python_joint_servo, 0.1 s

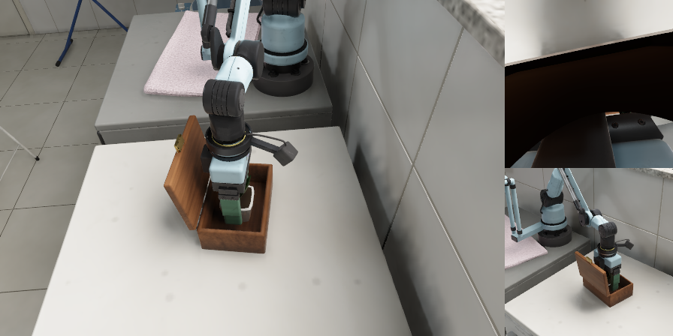R joints 17 36 128 0 90 84, 424 -130 42, 0 0 -100, -98 19 0, 74. Camera 848 -103 555, -69 1 -72, 6 100 -5
arm.servo_j([0.297, 0.634, 2.240, -0.002, 1.574, 1.460])
arm.gripper.move(0.074)

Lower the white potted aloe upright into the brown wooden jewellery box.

arm.servo_j([0.297, 0.633, 2.241, -0.003, 1.573, 1.461])
arm.gripper.move(0.078)
